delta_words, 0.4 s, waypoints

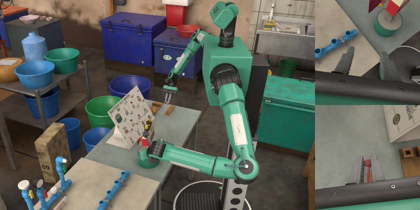R 80 1144 1986, -25 75 -61, -93 0 38, 14. L -52 972 1141, -27 70 66, 93 1 38, 50. Base. Camera 1277, 0 51 86, 100 0 0

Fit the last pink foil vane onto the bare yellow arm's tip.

R left 18 up 113 near 103 tipnear 1 ccw 3 close 2 L right 0 tipaway 0 B500500500
